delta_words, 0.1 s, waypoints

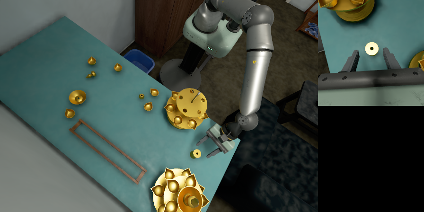R 308 715 106, -44 82 -37, -64 1 77, 56. Camera 808, 13 91 39, 99 -15 0

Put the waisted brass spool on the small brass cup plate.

R left 5 down 13 near 4 tipaway 0
